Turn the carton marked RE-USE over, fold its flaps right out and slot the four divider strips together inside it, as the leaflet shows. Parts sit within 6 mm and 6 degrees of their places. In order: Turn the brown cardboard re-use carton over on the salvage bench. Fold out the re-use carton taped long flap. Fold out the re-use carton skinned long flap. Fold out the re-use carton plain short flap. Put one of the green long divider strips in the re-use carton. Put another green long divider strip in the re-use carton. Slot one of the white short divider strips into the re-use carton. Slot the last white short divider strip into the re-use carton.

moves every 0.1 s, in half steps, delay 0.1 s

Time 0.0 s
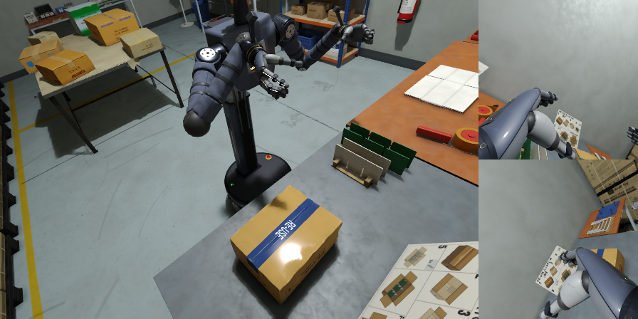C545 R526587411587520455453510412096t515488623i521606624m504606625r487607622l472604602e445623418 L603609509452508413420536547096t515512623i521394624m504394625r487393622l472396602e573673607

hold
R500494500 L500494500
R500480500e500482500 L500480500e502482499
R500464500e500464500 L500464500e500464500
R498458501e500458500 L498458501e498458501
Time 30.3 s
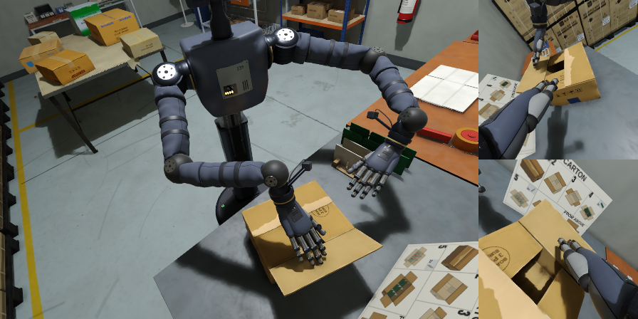C545 R518673337490599514553517417029t555604574i526643596m505653602r483644598l460623585e435632375 L582672379488599506573505568030t555396574i527356596m504346602r482355598l460377585e608615467

R505538497529502518500m499500500 L509492492496520514500
R502532508529504518500 L506496494496514509500
R499524514529504518500 L502498499
R498514517525502516500e563464510 L500498500501502502500
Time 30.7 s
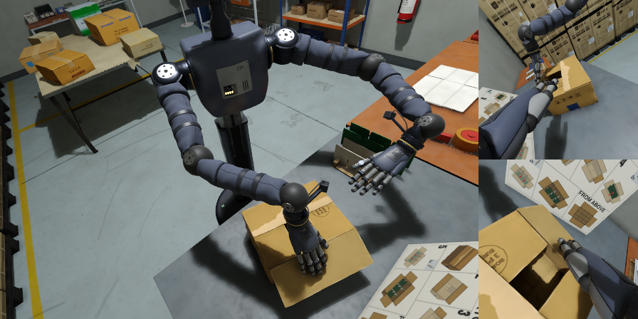C545 R519682335476589540546547425029t555604574i526643596m504653602r483644598l460623585e452627377 L585670377477597505583517553030t555396574i527357596m504346602r482355598l460377585e605617461

R499494510i500501500 Le501492497
R496476500496500497500t502500500i501500501
R494464494482498489500t501500500
R493460492472496483500
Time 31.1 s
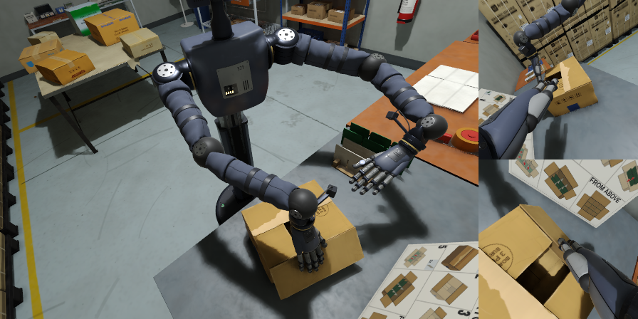C545 R519681337471583548543556429030t556604574i527644596m504653602r483644598l460623585e457623378 L585670377476597506583518553030t555396574i527357596m504346602r482355598l460377585e605617460

R497464502472496479500t499500500
R501474513475494475500
R506488527476494474500
R507498537480494472500
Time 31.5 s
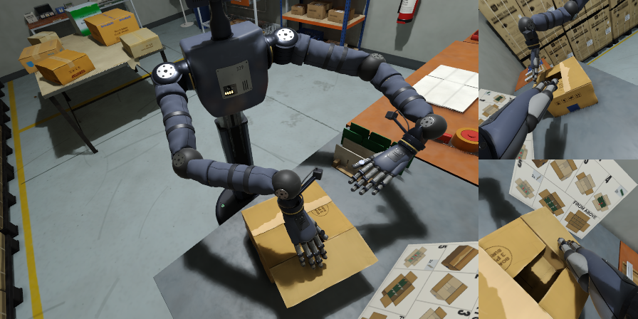C545 R519674336482593531551536422029t556604574i527643597m504653602r483644598l460623585e440628374 L585669377476597506583517553030t555396574i527357596m504346602r482355598l460377585e605617460

R507502542481492470500
R506504540481492470500
R505504541482492471500
R507504542482492471500e449532519
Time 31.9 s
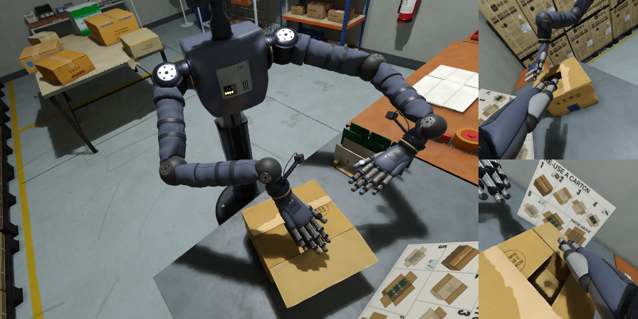C545 R521674345504599512561507421030t556604574i527643597m504653602r483644598l460623585e426637377 L585669377476597506583517553030t555396574i527357596m504346602r482355598l460377585e605617460

R507504537484494475500
R505504529487496480500
R504502516491496489500
R500500504498498497500
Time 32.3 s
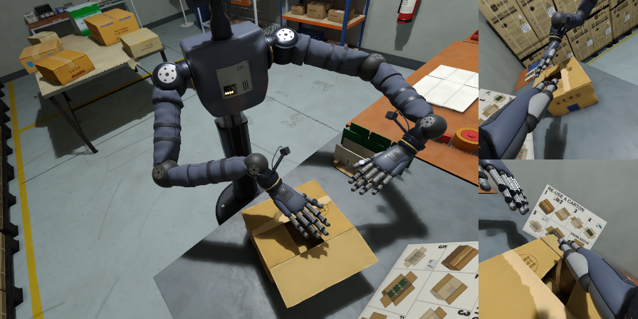C545 R523674352521598501564487424030t556604574i527643597m504653602r483644598l460623585e417644382 L585670377476597506583517553030t555396574i527357596m504346602r482355598l460377585e605617460

R499500498
hold
hold
Rt501500501i499492507m500496503r500500501
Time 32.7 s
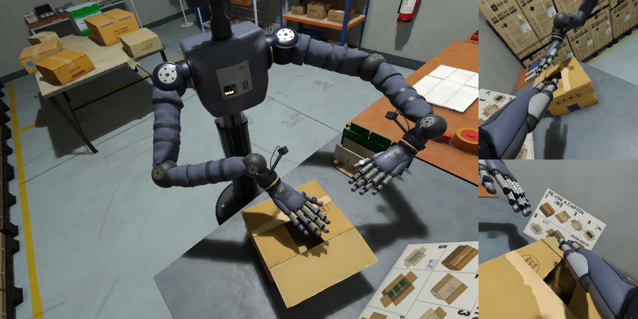C545 R524675353524597499565483426030t556604574i527643597m504653602r483644598l460623585e416645382 L585670377476597506583517553030t555396574i527357596m504346602r482355598l460377585e605617460

Rt504497502i497470516m501479514r501490509l501497503
Rt507495503i496449512m501453517r502466517l503482512
Rt505495503i497453502m501442507r503447511l506462512
Rt505494504i499467492m500455497r503448499l506457503
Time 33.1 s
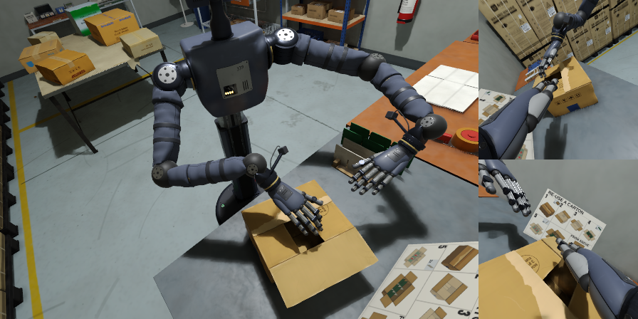C545 R524675353524597499565483426000t560600577i524603613m505620619r484623612l462612594e416645382 L585669377476597506583517553030t555396574i527357596m504346602r482355598l460377585e605617460

Rr502468494l505466494
Rm500492496l503482494
Rm500496497r500495497l501492497
Rt501500500r500498498 Li500500501
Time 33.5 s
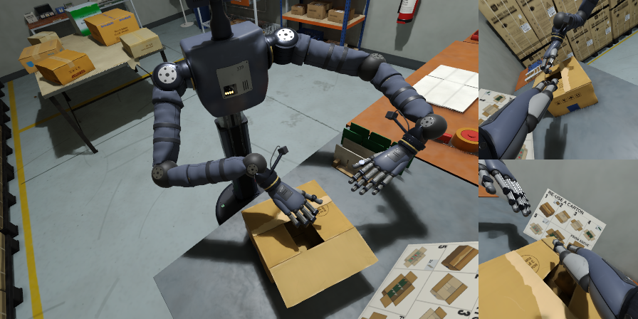C545 R524674353524597499565483426000t564596580i523581605m505586612r487580608l468570592e416645382 L585669377476597506583517553030t555396574i527357596m504346602r482355598l460377585e605617460

Rm500499499 Lt501501501i499509508m500504504
Lt504503502i498530517m500521514r501510508l501503503
Lt507505503i497549511m500547517r503534517l503518512
Lt507506504i498548499m501556506r504551511l506537512
